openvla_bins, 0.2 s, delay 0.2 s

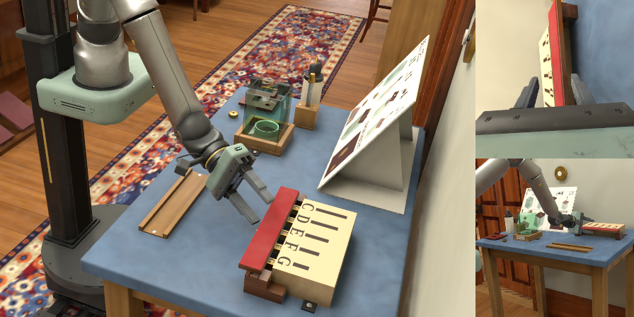R 42 94 1007, 61 70 -37, -42 68 60, 52. Camera 1493, 7 -84 -54

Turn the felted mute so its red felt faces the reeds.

134 134 124 128 128 127 121
